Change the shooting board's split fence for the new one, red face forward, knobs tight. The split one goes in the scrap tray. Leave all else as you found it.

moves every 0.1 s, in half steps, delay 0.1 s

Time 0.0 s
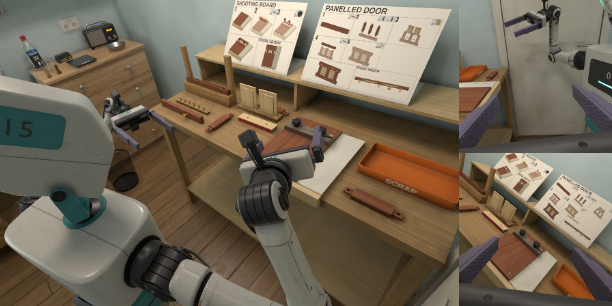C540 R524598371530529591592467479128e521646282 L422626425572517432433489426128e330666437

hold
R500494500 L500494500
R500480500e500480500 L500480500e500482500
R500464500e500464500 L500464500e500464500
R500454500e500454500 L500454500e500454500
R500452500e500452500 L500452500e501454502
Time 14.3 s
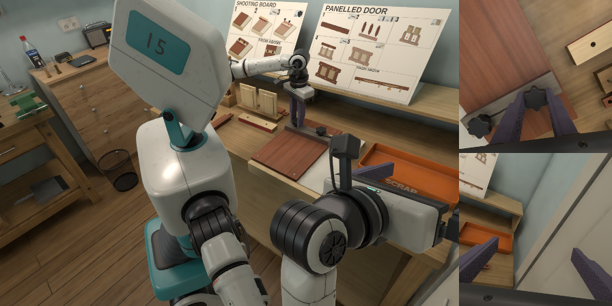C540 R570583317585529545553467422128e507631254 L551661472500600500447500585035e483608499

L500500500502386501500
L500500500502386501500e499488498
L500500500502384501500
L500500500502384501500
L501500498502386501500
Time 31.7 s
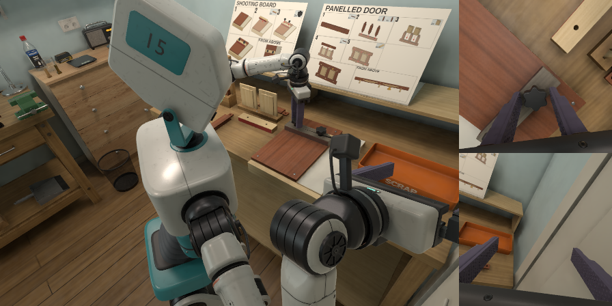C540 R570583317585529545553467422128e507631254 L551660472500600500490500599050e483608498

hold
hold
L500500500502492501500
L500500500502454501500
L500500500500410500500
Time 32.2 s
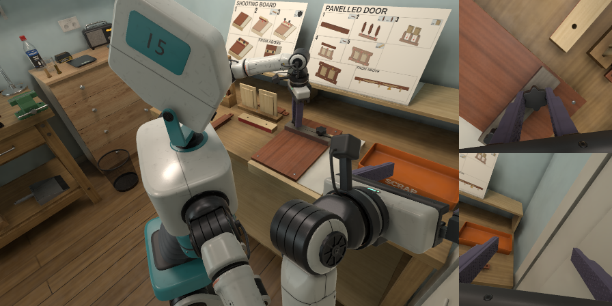C540 R570583317585529545553467422128e507631254 L551660472500600500489500599036e483608498

L500500500500392500500
L500500500500388500500e501488498
L500500500500388500500
L500500500500388500500
L500500500500388500500
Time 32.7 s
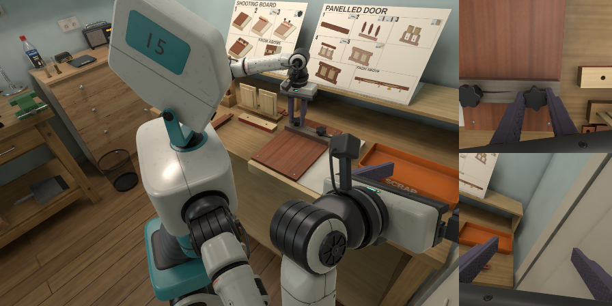C540 R570583317585529545553467422128e507631254 L551660472500600500412500548036e482606498

L501500498500388500500
L501500498500388500500
L502500499500388500500e499488498
L502500499500388500500
L502500499500386500500
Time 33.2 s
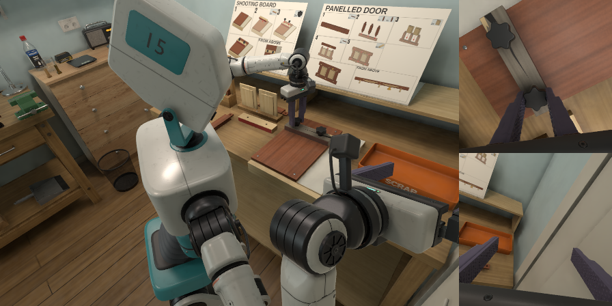C540 R570583317585529545553467422128e507631254 L551660472500600500416500446035e482604498

L502500499500386500500
L502500499500388500500
L502500501500388500500
L502500501500388500500e499486496
L502500501500388500500
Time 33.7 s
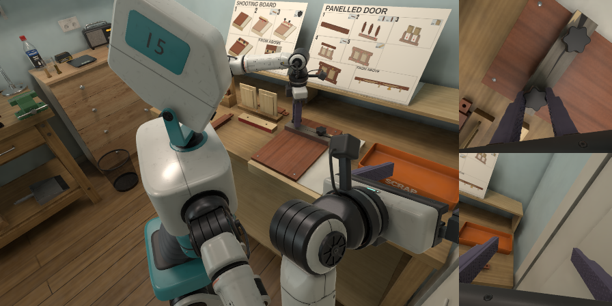C540 R570583317585529545553467422128e507631254 L551660472500600500507500400035e481603498

L504500501500388500500
L504500501500388500500
L502500501500386500500
L502500501502386501500
L501500502502396501500e500484494
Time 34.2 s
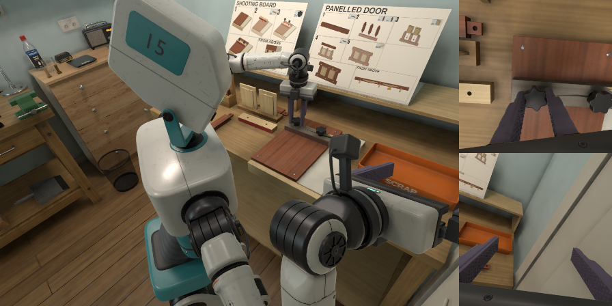C540 R570583316585529545553467422128e507631254 L551660472500600500591500458035e481600497

L501496502500436500500
L502492501500476500500
hold
hold
hold
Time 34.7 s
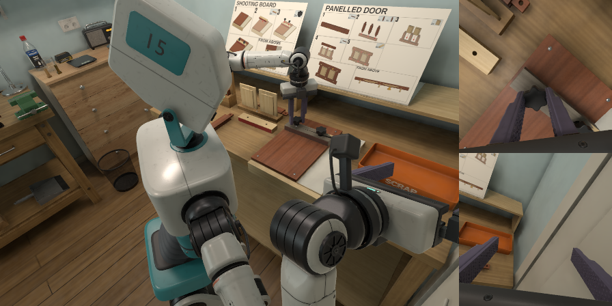C540 R570583317585529545553467422128e507631254 L551659472499600500600501508036e481597496

L500486500500502500500
L497474497500506500500
L485474486500516500500
L472484472500528500500
L454496455500548500500
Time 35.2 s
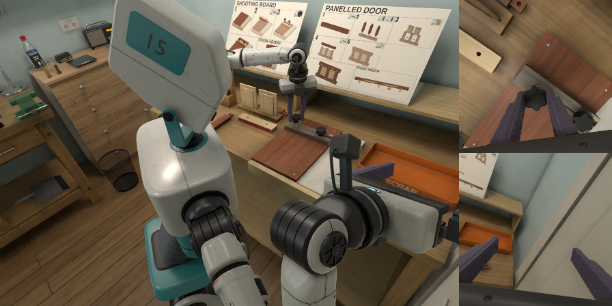C540 R571583317585529545553467422128e507631254 L549654470500600500600500499036e480596496

L438504438500566500500
L433508433499572502500
L437512434499568502500
L451526450499552502500
L467536468498534501500
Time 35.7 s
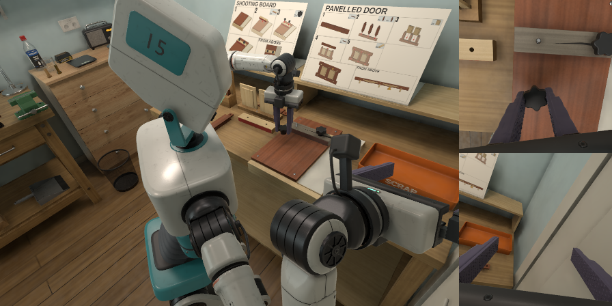C540 R570583317585529545553467422128e507631254 L533656453501600501582500443036e475596500

L486542484497516503500
L495544495
L500534500500500500500
L499520502501500498523
L500508500
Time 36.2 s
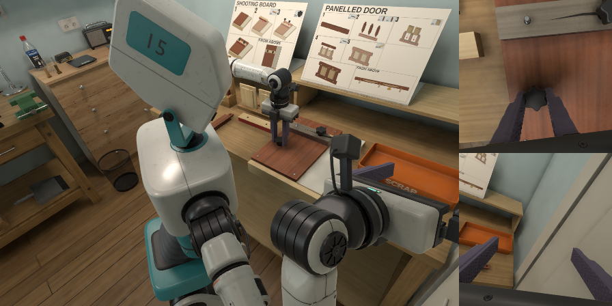C540 R571583317585529545553467422128e507631254 L530666450500600500575501434036e476601501

hold
hold
hold
hold
L500486500500518500500e499490498
L500468500500542500500e499484496
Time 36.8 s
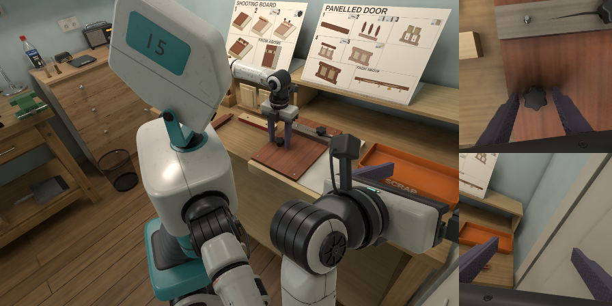C540 R570583317585529545553467422128e507631254 L530667450500600500576500434059e476601502

L502446501500572500500
L506434500499596502500
L516440500499606502500
L529456501500610500500
L541476503500612500500
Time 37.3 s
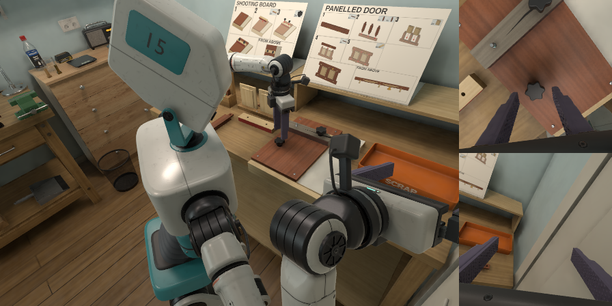C540 R570583317585529545553467422128e507631254 L532653450500600500514500401059e477598500

L551488503500612500500e533508478
L555494504500612500500e534504474
L555494502500612500500
L555494502501612498500
L555496502499612498500
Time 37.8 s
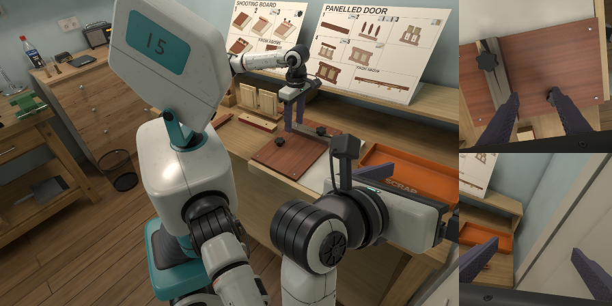C540 R570583317585529545553467422128e507631254 L546649451499600500420499440059e486600493

L555496504501612498500
L555496504501612498500
L555496502501612498500
L555496502501612498500
L553500504501612498500
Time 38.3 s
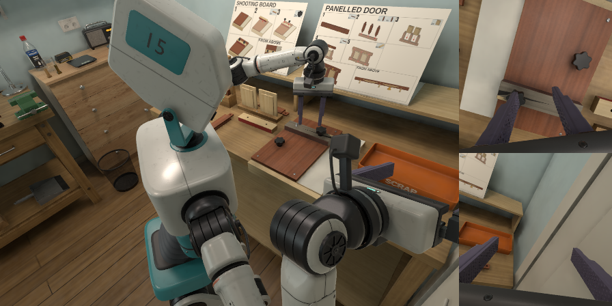C540 R570583317585529545553467422128e507631254 L561648452499600499408500540059e496602483

L547506504501606498500
L531510502502582499500
L516512500502554499500
L508508500501528498500
hold
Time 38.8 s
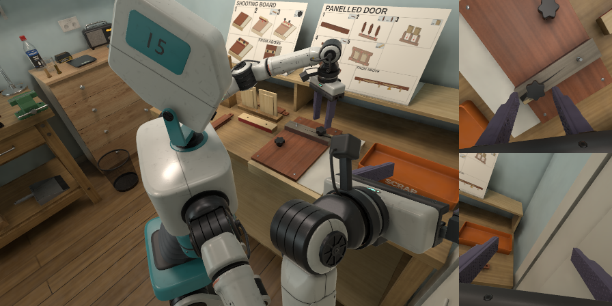C540 R571583317585529545553467422128e507631254 L571649453499600500469500595059e502603474

hold
hold
L500514500
L499530502
L499538502
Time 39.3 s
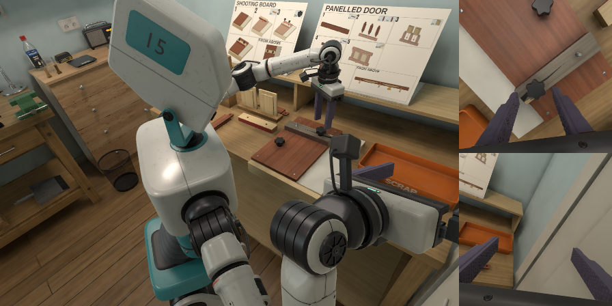C540 R570583316585529545553467422128e507631254 L571651452500600500473500596059e502604474

L499538502
L500534500
L499528498
L500514500
L500504500
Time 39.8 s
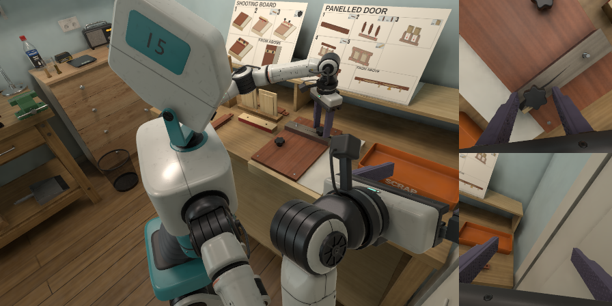C540 R571583317585529545553467422128e507631254 L571660453500600500472500596059e502608477

hold
L500500500500500500468
hold
hold
hold
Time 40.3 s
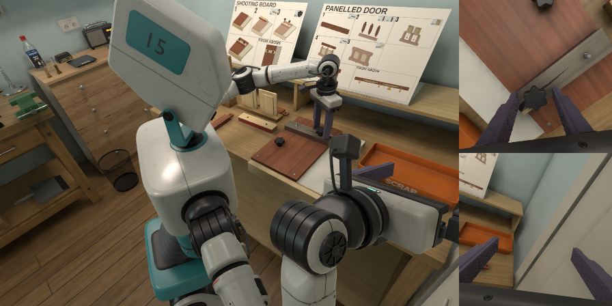C540 R570583317585529545553467422128e507631254 L571661453500600500472500596052e502609477

hold
hold
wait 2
L500500500500452500500
L500500500500406500500
L500500500500390500500
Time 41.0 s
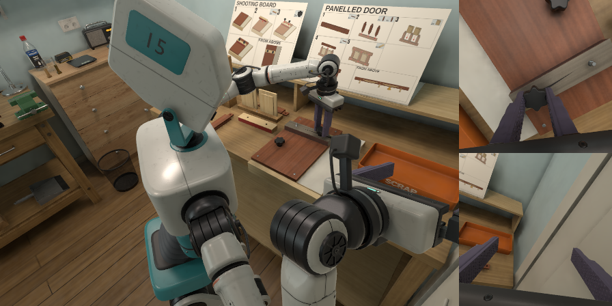C540 R570583317585529545553467422128e507631254 L571661453500600500450500586035e502609477

L500500500500390500500
L500500500500390500500
L500500500500388500500e498490499
L500500500500388500500
L500500500500388500500
